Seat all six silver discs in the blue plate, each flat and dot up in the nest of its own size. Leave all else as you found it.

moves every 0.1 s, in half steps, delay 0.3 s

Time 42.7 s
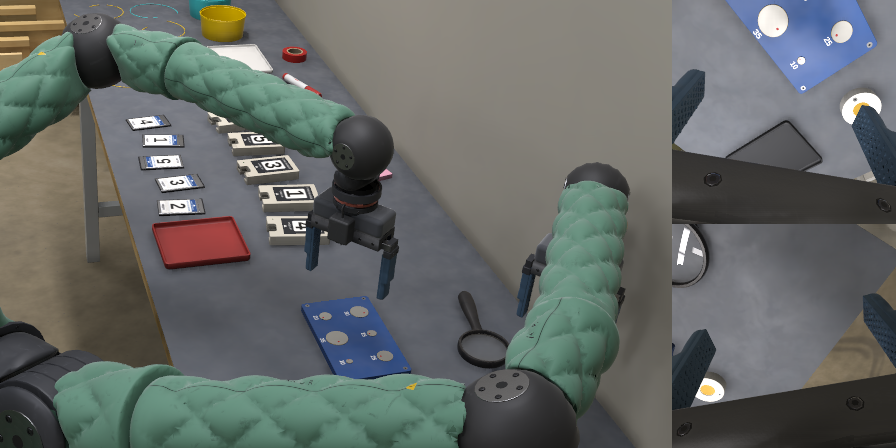C531 R597709541500600500586500448110e550653423 L520707558500600499586499448110e414654628

done
